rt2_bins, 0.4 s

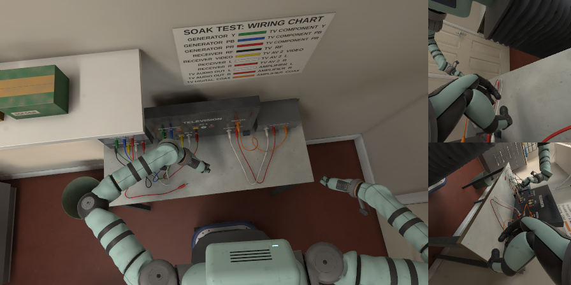R 343 -400 124, 39 -12 -91, 29 96 0, 9, tips 14 24 91, 15 54 92, 5 37 62. L 462 81 114, 31 -26 -91, 66 75 1, 8, tips 15 -24 91, 15 -54 91, 5 -36 62. Base. Camera 226 63 1218, 28 -3 -96, -11 -99 0

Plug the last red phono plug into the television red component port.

0 128 128 128 128 128 128 228 128 128 128 128 128 128 128 128 128 92 180 111 127 128 73 229 128 128 128 128 128 128 128 128 128 128 128 128
